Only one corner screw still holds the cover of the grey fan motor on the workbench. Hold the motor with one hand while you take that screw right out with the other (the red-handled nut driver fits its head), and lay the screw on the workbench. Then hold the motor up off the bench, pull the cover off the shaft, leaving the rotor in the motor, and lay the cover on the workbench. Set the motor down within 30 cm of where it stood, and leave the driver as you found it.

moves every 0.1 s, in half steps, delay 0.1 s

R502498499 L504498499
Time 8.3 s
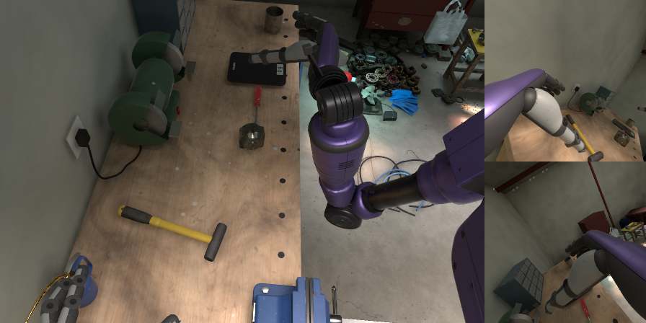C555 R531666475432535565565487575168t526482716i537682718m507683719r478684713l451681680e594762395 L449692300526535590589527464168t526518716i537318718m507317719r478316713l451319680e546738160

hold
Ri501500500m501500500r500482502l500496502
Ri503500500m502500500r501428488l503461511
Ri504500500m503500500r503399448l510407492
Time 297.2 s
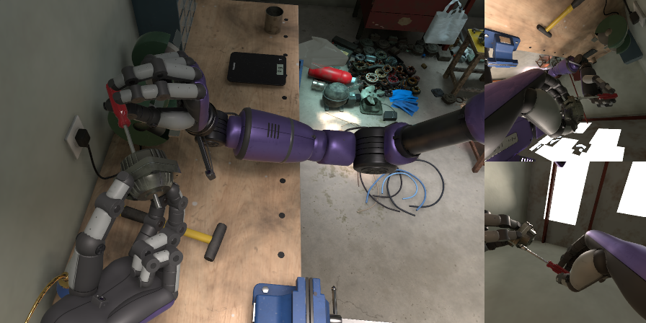C555 R448626374422455458550413500016t527558717i541599719m512600719r482575598l461574588e604708409 L466631327531444577451422462070t526468718i542370720m511374719r482425598l461427589e533669198

R503496503
hold
R502496501
hold
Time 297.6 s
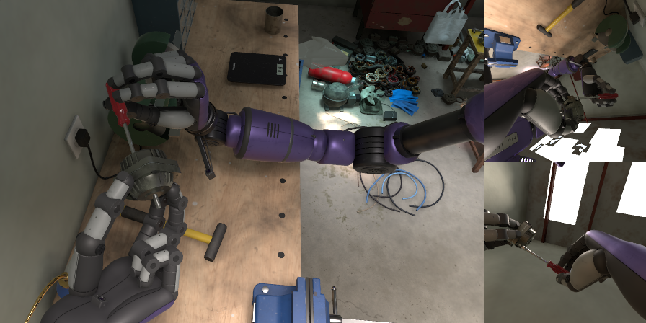C555 R448626375422455458550413500016t527558717i541599719m512600719r482575598l461574588e603708409 L466631327531444577451422462070t526468718i542370720m511374719r482425598l461427589e532669198

hold
hold
hold
hold
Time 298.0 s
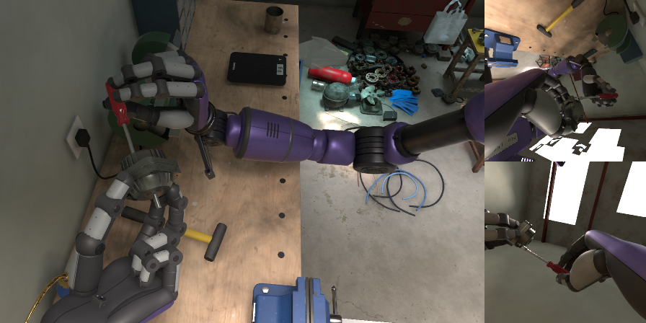C555 R448626375422455458550413500016t527558717i541599719m512600719r482575598l461574588e603708409 L466631327531444577451422462070t526468718i542370720m511374719r482425598l461427589e532669198

R506498498
hold
hold
R504496499t507546482
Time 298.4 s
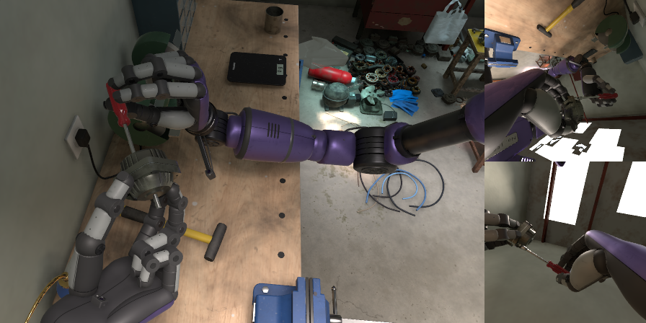C555 R449626375421455458550413500016t527558717i541599719m512600719r482575598l461574588e604708409 L466631327531444577451422462070t526468718i542370720m511374719r482425598l461427589e532669198

hold
hold
R504498501503500495500
R503498503506502490500
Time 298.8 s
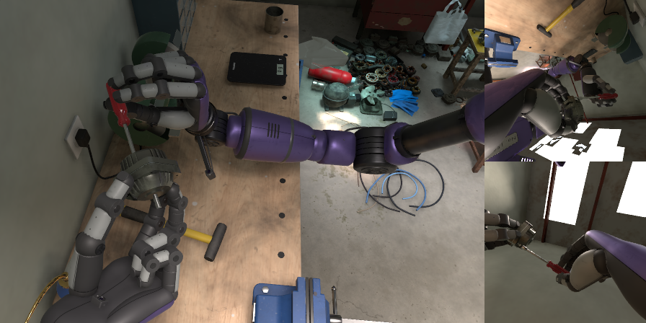C555 R448626375421456458549413500016t527558717i541599719m512600719r482575598l461574588e604708410 L466631327531444577451422462070t526468718i542370720m511374719r482425598l461427589e532669198

R503496505508506483500 L509492502492496517500
R505492503510508477500 L513488503484490535500
R508488500515508469500 L517484502478484549500
R510484497516510467500 L521486501474482557500
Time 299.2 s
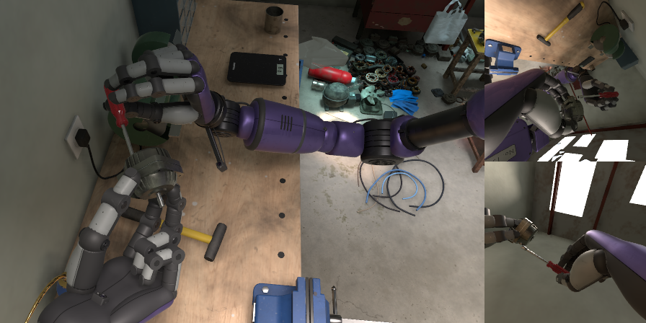C555 R447627375414470458536407493016t527558717i541599719m512600719r482575598l461574588e610708416 L467631328535455582467412466070t526468718i542370720m511374719r482425598l461427589e532668195

R510484499516512467500 L519486503474482559500
R510486497516512467500 L518490506474484557500
R508486498517510469500 L518496506473484555500
R506482498515510469500 L518494506474482557500
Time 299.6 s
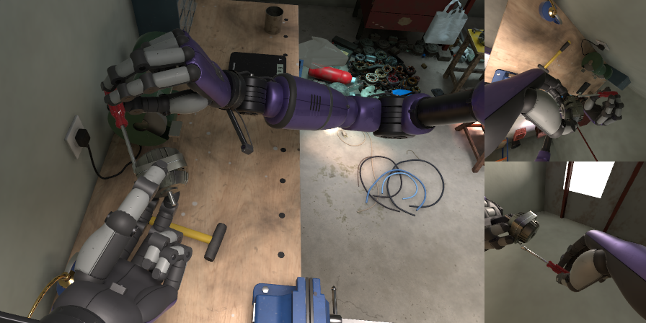C555 R447626374406503465505403478016t527558717i541599719m512600719r482575598l461574588e622697439 L471633330535492593517403485070t526468718i542370720m510374719r482425598l461427589e528662179

R506482498515510469500 L520496507476484556500
R506480498517510469500 L520498507477486554500
R505482497517508469500 L517504508476486552500
R503484497517508469500e457368586 L515506509476484550500
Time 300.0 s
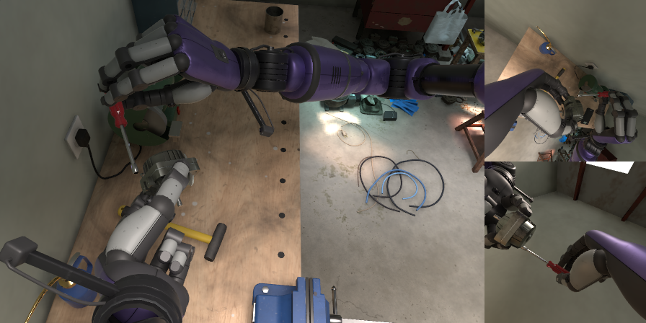C555 R447625374407526473483406469016t527558717i541599719m512600719r482575598l461574588e622682455 L473635331523518596553415504070t525468718i542370720m510374719r482425598l461427589e526657173

R504486499515508469500e450378563 L514506507476486550500
R504486499515506471500e448390545 L514506507477486547500
R501484498516504473500e444404529 L513504509481488544500
R499486496514502474500e438420514 L511508510480488541500
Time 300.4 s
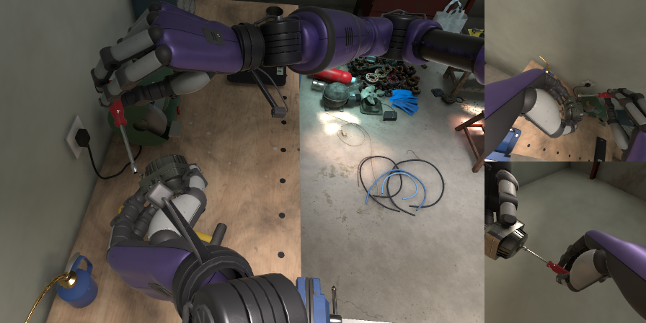C555 R446624374416552484457419461016t527558717i541599719m512600719r482575598l461574588e614653471 L474639332497540591581447526070t525468718i542370720m510374719r482425598l461427589e523650172

R498484494514502474500e432440499 L508510508482488540500
R498484492514502476500e427450490 L508510506482488540500
R499482490517502477500e424452485 L507510504481488538500
R499480490517502477500 L505510505482488540500
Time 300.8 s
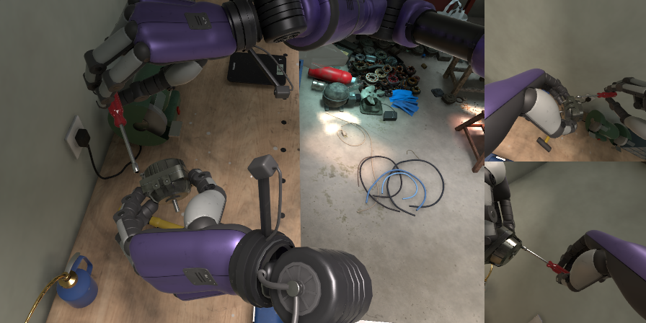C555 R445624373427568494441433454016t527558717i541599719m512600719r482575598l461574588e602641472 L473642333474548584589479540070t524468718i542370720m510374719r482425598l461427589e521647177

R499478488516506475500 L504514507480488542500e495490528
R497480488520508474500 L502516508477486547500e494490531
R498478486522510474500 L499514504476484552500e495490536
R501478487524512473500 L499518504476484552500e496492540
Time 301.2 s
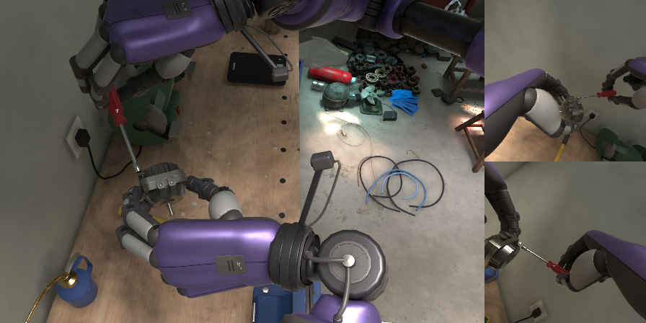C555 R445621372443581508427454450016t527558717i541599719m512600719r482575598l461574588e585630466 L471645333448547572585519549070t524468718i542370720m510374719r482425598l461427589e520645184

R505478486524516473500 L495514503475482554500e496490540
R505480488524518473500 L492516502475482554500e501502541
R505480488524522473500 L490514501476482556500e517542533
R507484488521524472500 L489514499475484554500e533578522
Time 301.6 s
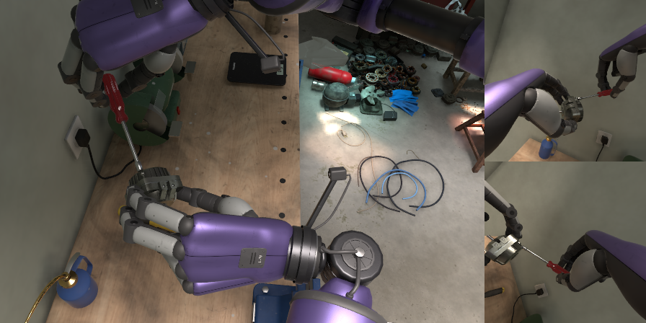C555 R446619372460588526415476453016t527558717i541599719m512600719r482575598l461574588e570620457 L468647332425533558565556552070t524468718i542370720m510374719r482425598l461427589e520643192

R508486490519522476500 L493510498479486547500e538586511
R509490494514518482500 L493506498485490539500e536576503
R508494498510512489500 L498504501492494525500e526552497
L502500499499498511500
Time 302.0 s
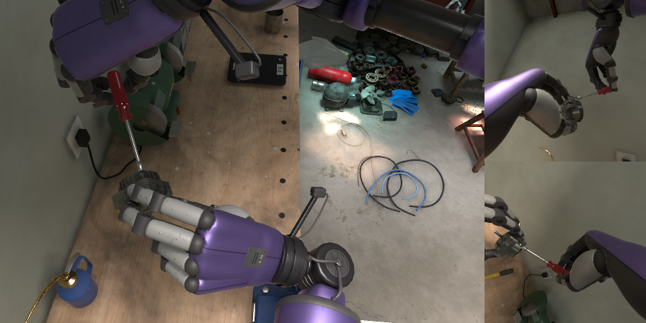C555 R448617372482589542406497466016t527558717i541599719m512600719r482575598l461574588e554608442 L465648331412513545535582546070t524468718i542370720m510374719r482425598l461427589e527660196

Lt508450487i496528493m500521493
hold
L504496501502502499500
R505496495498500501500
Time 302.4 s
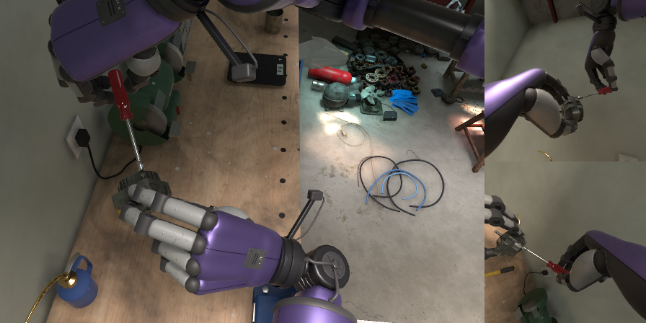C555 R449617372481589542406497466016t527558717i541599719m512600719r482575598l461574588e554608442 L465648331412512545535582546070t525468718i542370720m510374719r482425598l461427589e528661196

R508496492 L504498499502500501500
R510496489498500501500
R510498489499498502500
R506502492499498502500
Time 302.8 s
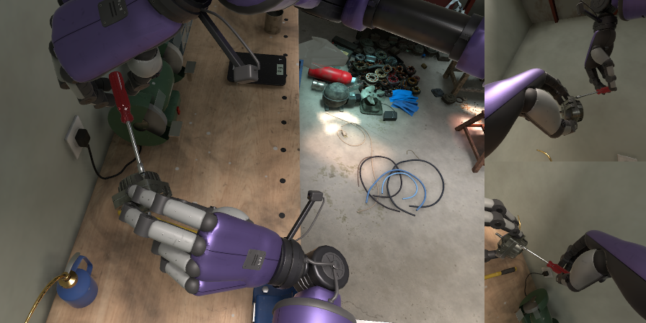C555 R449617370481589541406495466016t527558717i541599719m512600719r482575598l461574588e554608442 L465648331412511546535581547070t525468718i542370720m510374719r482425598l461427589e528661196

R502506499497498503500
R501510502497498503500
R502510501497498505500
R501508504495496503500
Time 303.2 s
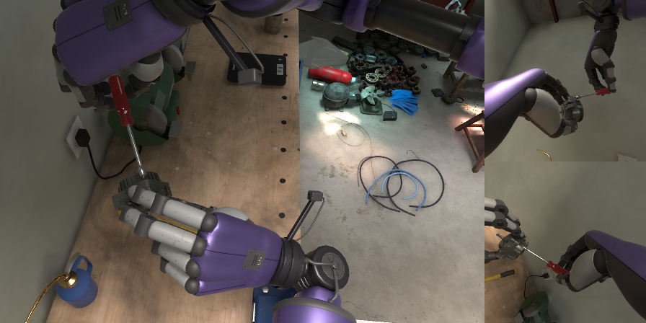C555 R449619370478589539407493465016t527558717i541599719m512600719r482575598l461574588e555610443 L465648331412512546535581547070t525469718i542370719m510374719r482425598l461427589e528661196

R500508506488494501500 L504494499
R496512509481492499500
R497518511477492498500
R499516511480492503500
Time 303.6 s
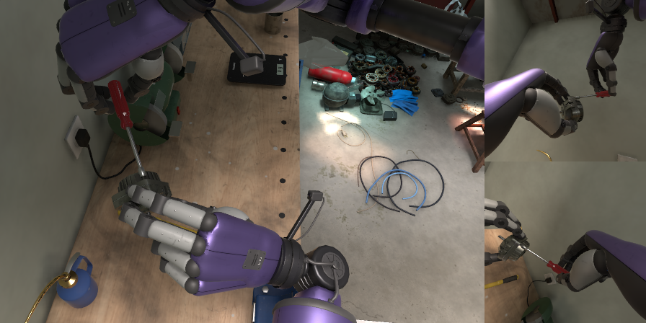C555 R448623371477593527409489460016t527558717i541599719m512600719r482575598l461574588e560616449 L465648331412512546535581547070t525469718i542370719m510374719r482425598l461427589e528661196

R503508505484494508500
R507502502489496513500 L508494500504502493500
R508498500492496517500 L510492499510504483500
R511500503491494521500 L513488501516508467500
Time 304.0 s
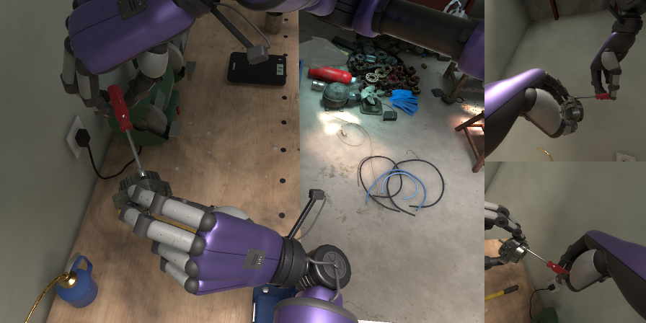C555 R447624371468593517412478458016t527558717i541599719m512600719r482575598l461574588e568622455 L465648331413516547541577549070t525468718i542370719m510374719r482425598l461427589e528662195

R512500505488492526500 L515486500521514455500e505514480
R514502507485492531500 L516482500524516448500e505512478
R514502507485492531500 L516480498524516448500e507512480
R512502507485492531500 L514478498524516448500e508512483
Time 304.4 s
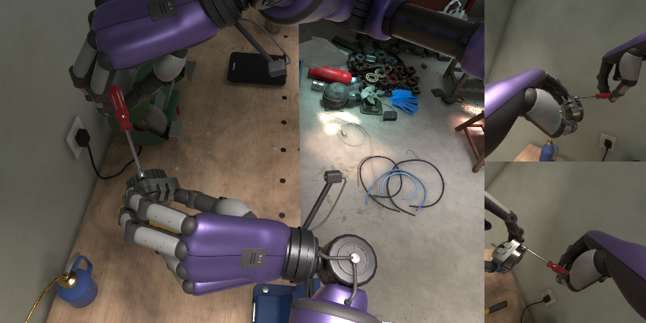C555 R448624371448585507422456456016t527558717i541599719m512600719r482575598l461574588e583632464 L468647333430538561571547552070t525468718i542370720m510374719r482425598l461427589e530665192

R510504508485490531500 L514478496524514450500e506512484
R510508508485490531500i496477491 L511478495524514450500e507512486
R510506508485490531500 L507480496524514450500e507512486
R510506506485492529500e554542510 L505478495523514453500e505510488
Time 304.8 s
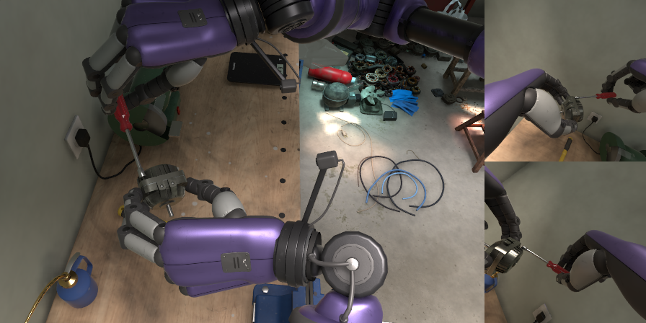C555 R448624371432573496436437456016t527558717i542599719m512600719r482575598l461574588e597639470 L472645333454549574587510548070t525468718i542370720m510374719r482425598l461427589e531667190

R510508506486492526500e544542503 L504478493522514457500e506508490
R507506504486492526500e535556491 L502480493522512457500e504508493
R507508504486494526500 L500484492522512457500
R505510505486494526500e521578472 L498484492520512458500
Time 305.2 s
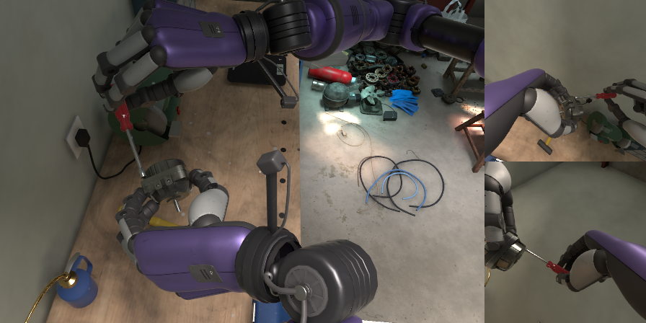C555 R449624371417554483456419460016t527558717i542599719m512600719r482575598l461574588e614652472 L474641333484547587587465535070t525468718i542370720m510374719r482425598l461427589e532670189

R505510505487494528500e517584462 L496482493521514455500e499498496
R505510503487492530500e512600445 L494482493524514450500e484474471
R505514503487492528500 L494486491524516448500e471450444
R501512504485492529500 L489486489524516448500e468440432
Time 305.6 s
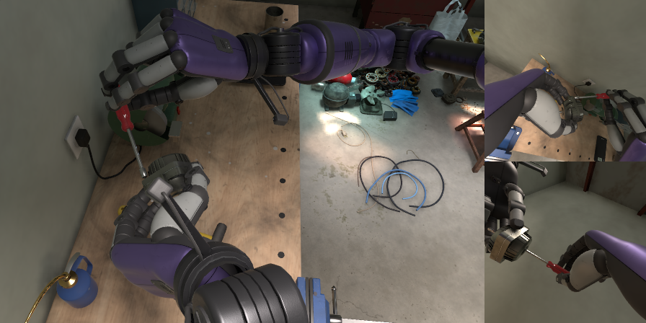C555 R450624372410535474475410465016t527558717i542599719m512600719r482575598l461574588e621665467 L475638333507535593572434520070t525468718i541370719m510374719r482425598l461427589e531668187

R501512502483494529500 L486486485524516448500e474446441
R501512502483494531500 L486486485524516450500e482456457
R501512504483494531500 L486490487524516450500e492478484
R499512502485494529500 L485494490524514448500e498500517
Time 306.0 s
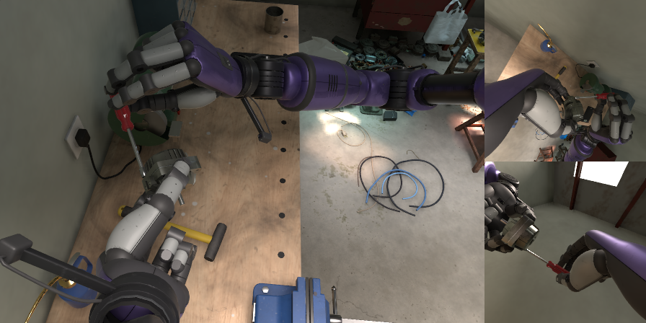C555 R450625372407510465500404474016t527558717i542599719m512600719r482575598l461574588e625689450 L473634331528511595541409498070t526468718i542370719m510374719r482425598l461427589e526658175

R497512503485492529500 L483498492524514448500
R495508503483492529500 L484500494524516450500
R497510503483492529500 L486504495524516450500
R496508499485492529500t508546481 L488504495525514448500
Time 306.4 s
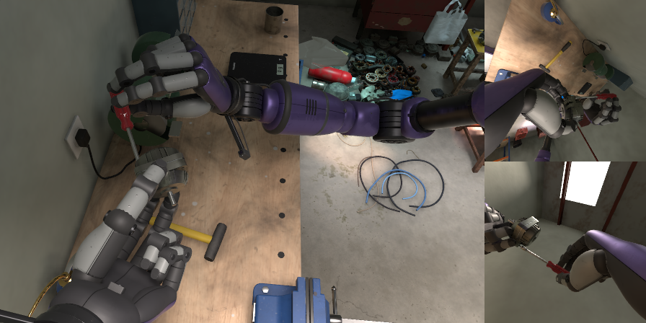C555 R450626373411481459527405486016t527558718i542599719m512600719r482575598l461574588e619705427 L470631328539477589495403478070t526468718i542370720m510374719r482425598l461427589e528661183

R494506500485492529500 L491506496525514448500
R492506500486492526500 L491508498524512450500
R493504498489492521500 L494506500520510458500
R495500497491494515500 L498504501517508469500
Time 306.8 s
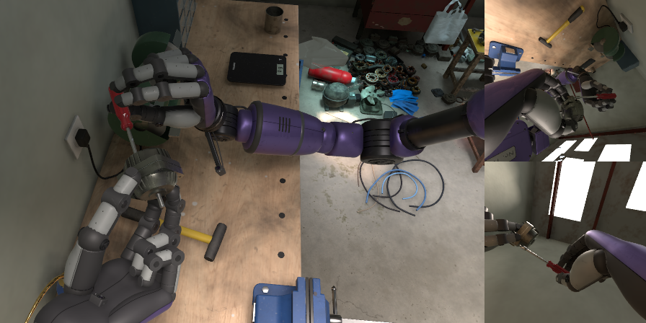C555 R450627374419460457546411496016t527558717i542599719m512600719r482575598l461574588e610707416 L466631327534452581460415466070t527468718i542370719m511374719r482425598l461427589e530665192

R499496496496496507500 L502500501509504485500
hold
R501496498499500496500
hold
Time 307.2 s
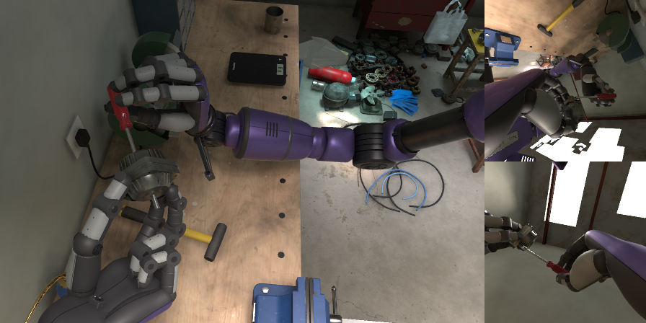C555 R449626373423454456551414500016t527558717i542599719m512600719r482575598l461574588e603707412 L466631326531444577450422463070t527468718i542370719m511374719r482425598l461427589e531667197

R504498499 L504498501500500500500
L504498501
hold
R502496501
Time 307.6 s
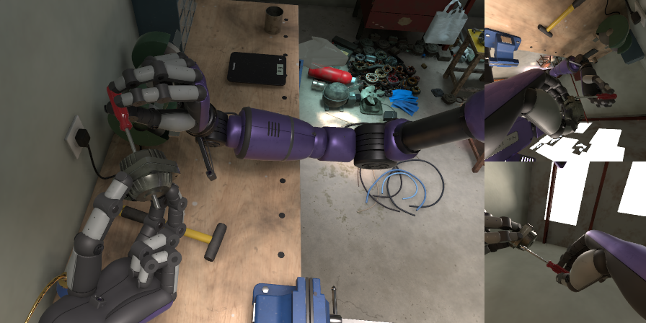C555 R449627373422455456550413500016t527558717i542599719m512600719r482575598l461574588e604707412 L466631326531444577450422463070t527468718i542370719m511374719r482425598l461427589e531667197

R501494504 Lt504450487
R499494504
R501496504
R503496503
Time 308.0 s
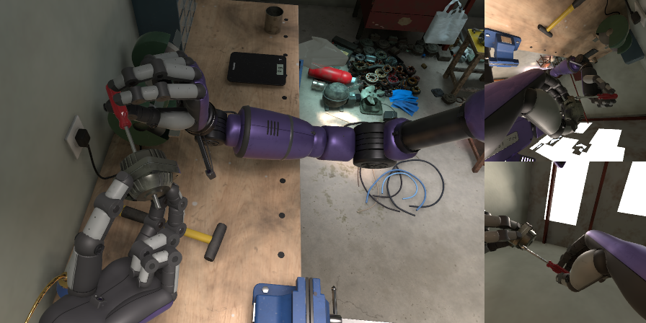C555 R449626374422455456550413500016t527558717i542599719m512600719r482575598l461574588e603707413 L466631327531444577450422463070t526468718i542370719m511374719r482425598l461427589e531667197

R503496503
R501496504
hold
R502496501
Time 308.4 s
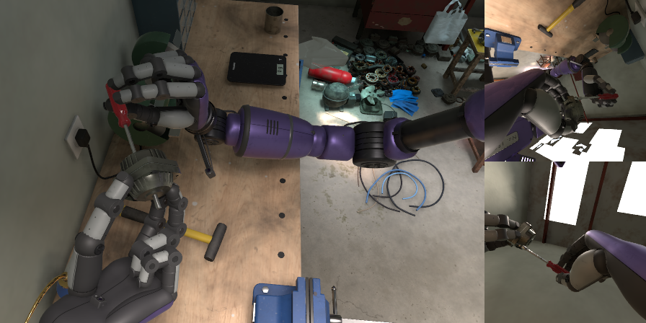C555 R448626375422455456550413500016t527558717i542599719m512600719r482575598l461574588e603706413 L466631327531444577450422463070t526468718i542370719m511374719r482425598l461427589e531667197

hold
hold
hold
R504498501503502495500
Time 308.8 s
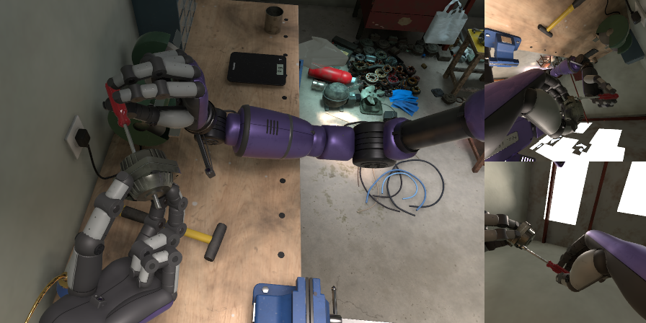C555 R448626375422455456550413500016t527558717i542599719m512600719r482575598l461574588e603707413 L466631327531444577450422463070t526468718i542370719m511374719r482425598l461427589e531667197

R505498503505504488500 L504494499499498502500
R505494503508506481500 L510492499492494519500
R505492503510508477500 L515488502483490538500
R508486500515510471500 L518484504478486549500
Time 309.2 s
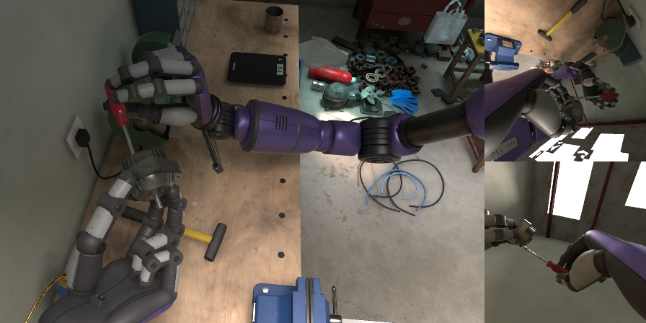C555 R447626375415468457538408494016t528558717i542599719m512600719r482575598l461574588e610706420 L467631327535453581463414466070t526468718i542369719m511374719r482425598l461427589e531666193

R510486499516510467500 L518484504476482556500
R510484499516510465500 L522490505472482559500
R508484500516510467500 L522492505472482557500
R506484498517510469500 L519494503474482557500
